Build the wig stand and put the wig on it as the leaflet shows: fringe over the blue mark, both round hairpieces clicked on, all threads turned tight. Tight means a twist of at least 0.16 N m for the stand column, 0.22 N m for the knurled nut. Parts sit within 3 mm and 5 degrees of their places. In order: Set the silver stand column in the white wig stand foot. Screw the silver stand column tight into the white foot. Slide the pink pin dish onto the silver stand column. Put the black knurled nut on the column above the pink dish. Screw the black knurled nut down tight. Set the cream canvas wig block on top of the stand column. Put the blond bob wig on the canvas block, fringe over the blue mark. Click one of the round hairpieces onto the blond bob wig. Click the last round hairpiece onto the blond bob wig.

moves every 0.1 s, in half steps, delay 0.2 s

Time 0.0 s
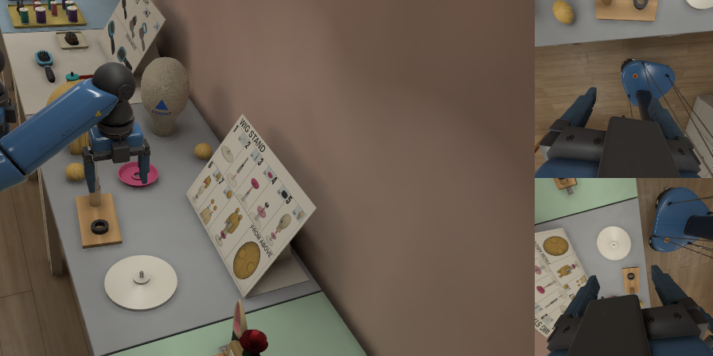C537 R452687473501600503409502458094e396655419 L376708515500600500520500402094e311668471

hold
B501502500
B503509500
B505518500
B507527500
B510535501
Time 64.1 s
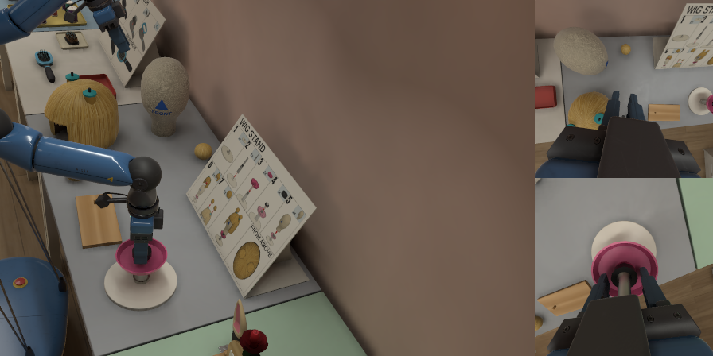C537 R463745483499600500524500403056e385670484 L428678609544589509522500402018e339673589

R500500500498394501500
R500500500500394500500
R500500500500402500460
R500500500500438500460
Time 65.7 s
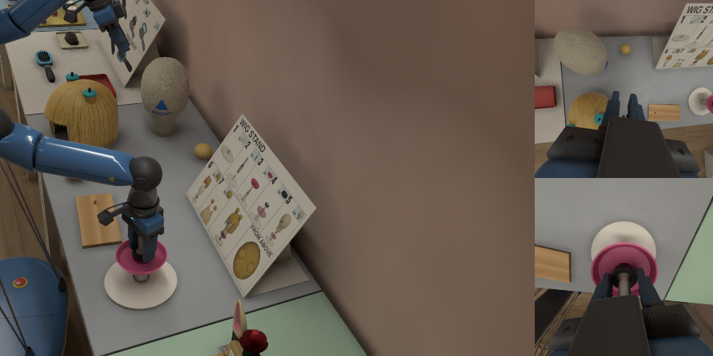C537 R463745483499600500563500423045e385670484 L428678609544589509522500402018e339673589

R498500501500606500500
R498500501500606500500
R498500501500608500500
R498500501500608500500
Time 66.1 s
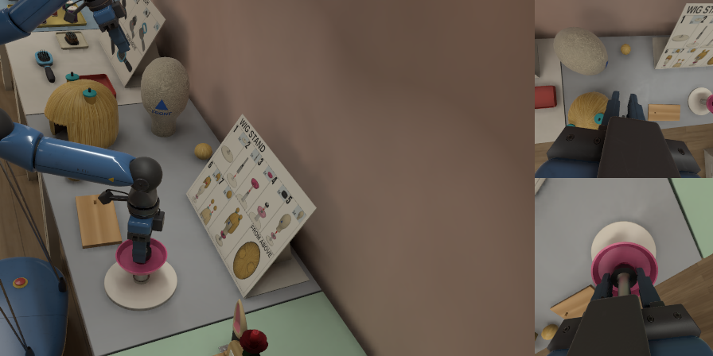C537 R463745483499600500487500401045e385670484 L428678609544589509522500402018e339673589

R498500501500608500500
R498500501500606500500
R498500501500606500500
R498498501500608500500
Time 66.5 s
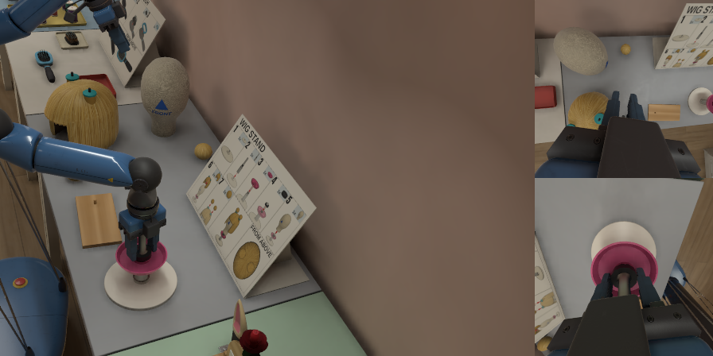C537 R463745483500600501419500442045e385670484 L428678609544589509522500402018e339673589

R498498501500608500500
R498498501500606500500
R498498501500606500500
R498498501500608500500
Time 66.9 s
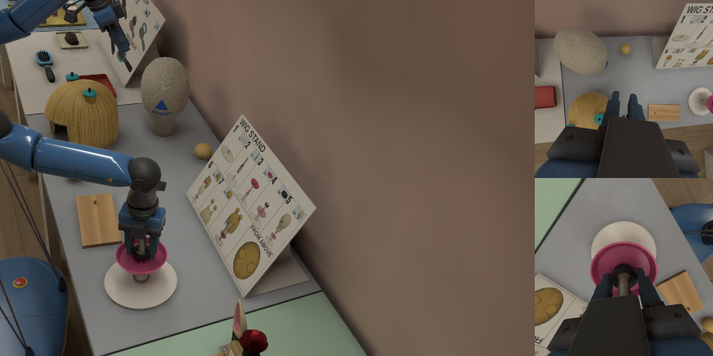C537 R463745483501600501402500519045e385670484 L428678609544589509522500402018e339673589

R497498499500606500500
R497498499500606500500
R498498501500600500511
R498498501500562500500
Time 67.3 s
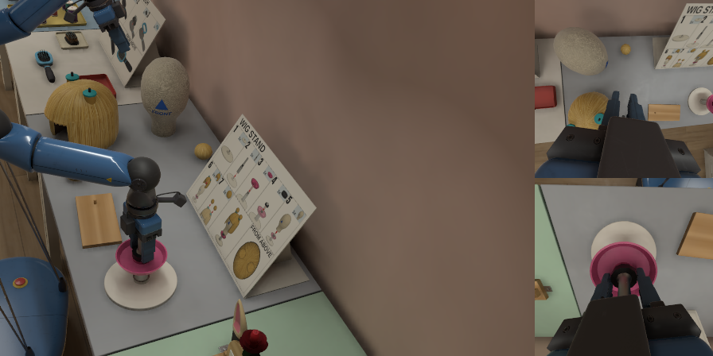C537 R463745483501600500446500584045e384670484 L428678609544589509522500402018e339673589

R498498501500522500500
hold
hold
R500500500
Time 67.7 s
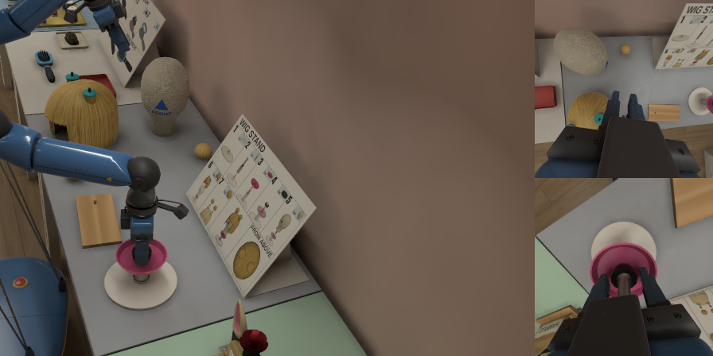C537 R463745483501600500482500598056e384670484 L428678609544589509522500402018e339673589

hold
hold
hold
R500498500500454500500
R500498500500408500500
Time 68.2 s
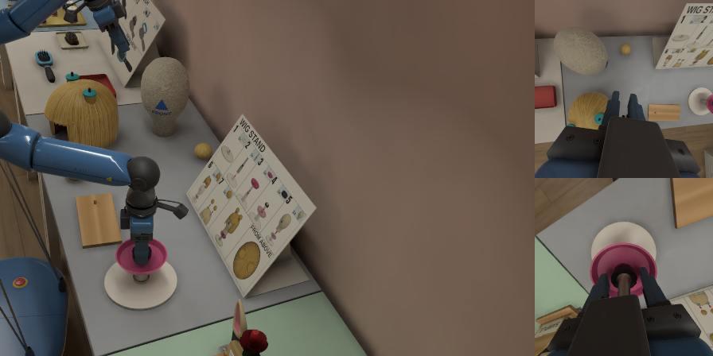C537 R463745483501600500482500598056e384670484 L428678609544589509522500402018e339673589

R500500500500394500500
R500500500500394500500
R500500500500394500500
R500500500500394500500
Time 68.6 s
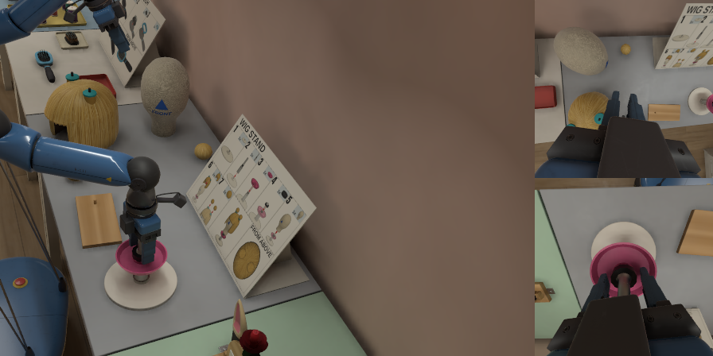C537 R463745483501600500434500575056e384670484 L428678609544589509522500402018e339673589

R500500500500392500500
R500498500500392500500
R498498501500394500500
R498500501500394500500
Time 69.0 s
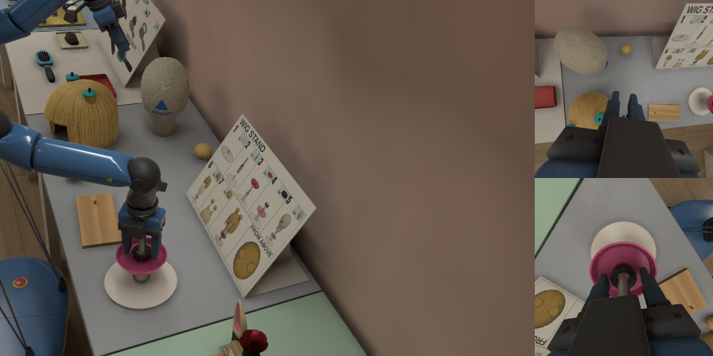C537 R463745483500600501400500503056e385670484 L428678609544589509522500402018e339673589

R500500500500394500500
R500500500500392500500
R499500498500392500500
R499498498500394500500
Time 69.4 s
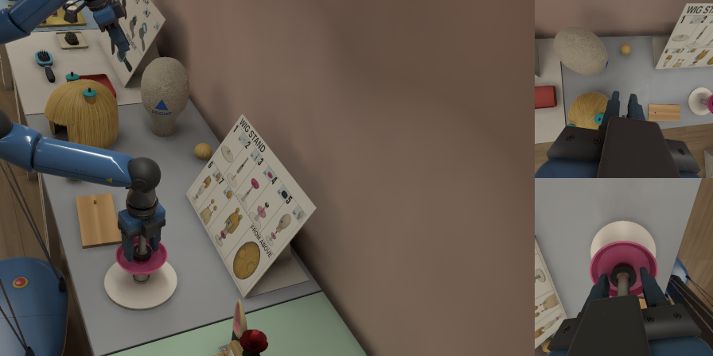C537 R463745483500600501429501429056e385670484 L428678609544589509522500402018e339673589

R500498500500394500500
R500500500500392500500
R500500500500392500500
R500500500500394500500
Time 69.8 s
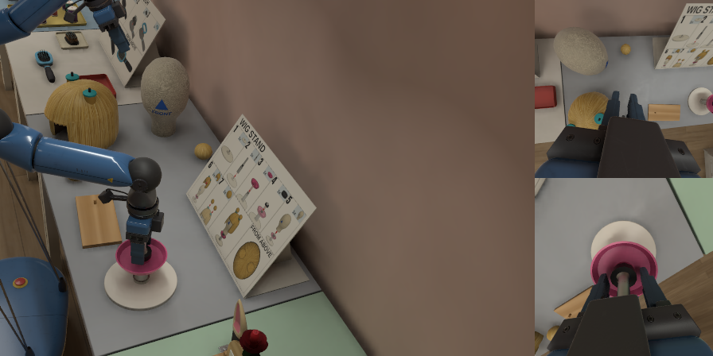C537 R463745483499600501503501400056e385670484 L428678609544589509522500402018e339673589

R500500500500394500500
R500498500500394500500
R500498500499394498500
R500500500499400498460
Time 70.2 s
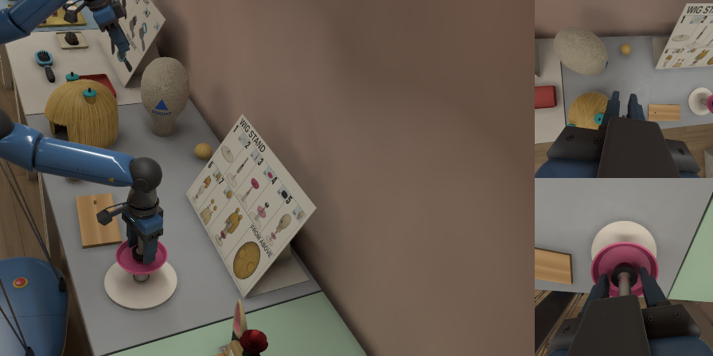C537 R463745483499600500575501434056e385670484 L428678609544589509522500402018e339673589

R498500501500438500460
R500500500500478500460
R500500500500496500460
R497500499500502500490
